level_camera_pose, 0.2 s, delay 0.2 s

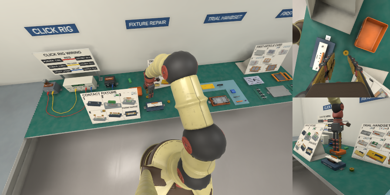R 25 843 520, 0 100 0, -51 0 86, 47. Base. Camera 939, 0 87 50, 100 0 0
R506711380500600500449500586047 B500500500

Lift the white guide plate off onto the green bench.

R518711364500600499476501597049
